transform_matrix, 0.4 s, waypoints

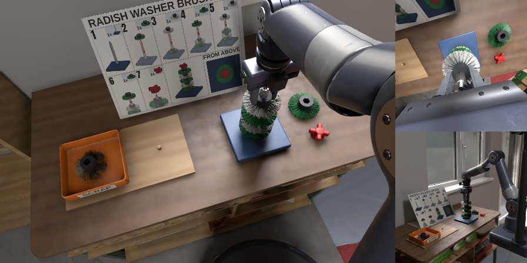R 539 -1 186, 0 0 -100, 17 -99 0, 39. Base. Camera 191 171 718, 47 -1 -88, -14 -99 -6
matrix: 0.985 0.171 0.001 0.539 0.171 -0.985 -0.004 -0.001 0.000 0.004 -1.000 0.186; gripper: 0.039
base: 0.000 0.000 0.000

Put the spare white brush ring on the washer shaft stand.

matrix: 0.985 0.171 0.003 0.540 0.171 -0.985 -0.004 -0.002 0.003 0.005 -1.000 0.174; gripper: 0.062
